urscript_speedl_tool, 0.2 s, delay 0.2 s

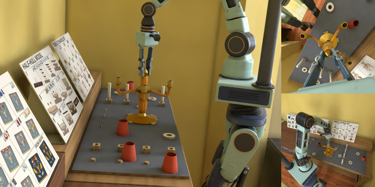R 43 368 1798, 0 100 1, -69 1 -72, 29. Base. Camera 1418, 2 26 97, 100 -6 0

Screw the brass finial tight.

speedl(in_tool([0.000, 0.000, 0.000, -0.01, 0.03, 1.99]), a=5)
rq_move(217)
set_base([0.000, 0.000, 0.00])
